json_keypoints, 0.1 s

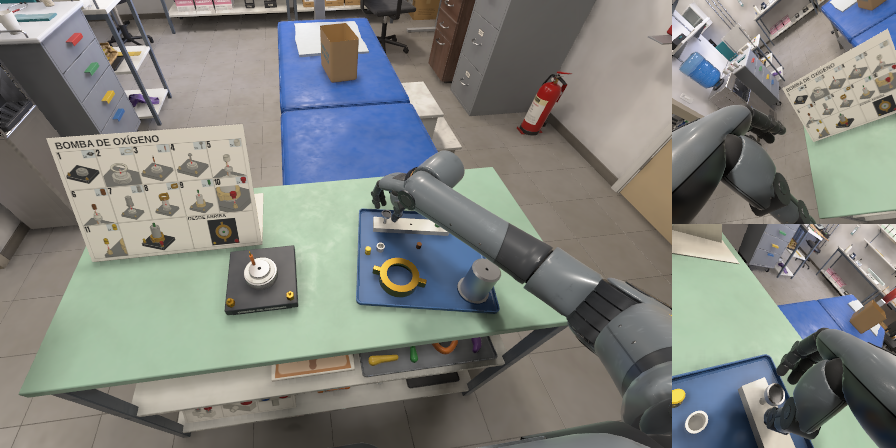R 655 -218 70, 0 0 -100, 91 42 0, 41, tips 17 18 124, 26 76 124, 6 75 124, -13 40 66. L 358 422 456, -1 0 -100, -95 -30 1, 96, tips 17 13 122, 29 -106 123, 6 -107 125, -18 -107 121. Base. Head -8 50. Camera 126 -10 678, 63 -9 -77, -14 -99 0
{"right": {"points": [654.2, -217.5, 189.8, 626.8, -230.2, 69.7, 682.3, -204.9, 69.8], "thumb": [16.6, 18.1, 123.6], "index": [26.2, 75.7, 124.4], "middle": [5.6, 75.4, 124.5], "ring": [-13.1, 39.9, 66.4]}, "left": {"points": [359.3, 422.4, 575.5, 303.1, 404.9, 456.0, 413.7, 439.8, 455.1], "thumb": [16.9, 12.7, 121.9], "index": [29.1, -106.0, 123.5], "middle": [5.6, -106.9, 124.6], "ring": [-18.0, -107.0, 121.0]}, "base": [0.0, 0.0, 0.000], "head": [-0.138, 0.879]}

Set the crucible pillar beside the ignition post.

{"right": {"points": [653.3, -216.3, 180.6, 626.0, -229.1, 60.5, 681.6, -203.7, 60.8], "thumb": [16.7, 17.8, 123.6], "index": [26.1, 75.8, 124.4], "middle": [5.6, 75.5, 124.4], "ring": [-13.3, 40.1, 66.0]}, "left": {"points": [359.4, 422.3, 575.6, 303.2, 404.8, 456.0, 413.8, 439.7, 455.1]}, "head": [-0.136, 0.878]}
